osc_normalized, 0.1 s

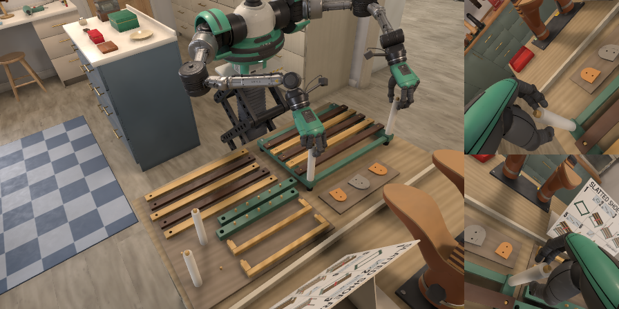R 636 -210 188, -1 -1 -100, 99 -14 -1, 31, tips 15 24 124, 24 70 125, 6 70 125, -10 41 60, -22 40 54. L 637 189 189, -1 1 -100, -97 25 1, 32, tips 15 -24 124, 23 -71 125, 6 -70 125, -10 -42 60, -22 -41 54. Base. Camera 1184 -773 839, -68 35 -65, 53 84 -11

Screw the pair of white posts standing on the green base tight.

[-0.001, 0.001, -0.002, 0.000, 0.001, 0.280, 0.34, 0.000, 0.000, 0.000, 0.000, 0.000, 0.000, 0.000, 0.000, 0.000, 0.000, 0.000, 0.000, 0.004, -0.002, 0.011, 0.002, 0.000, -0.001, 0.000, 0.001, 0.277, 0.32, 0.000, 0.000, 0.000, 0.000, 0.000, 0.000, 0.000, 0.000, 0.000, 0.000, 0.006, 0.012, 0.000, 0.000, 0.000, 0.000, 0.000, 0.000]
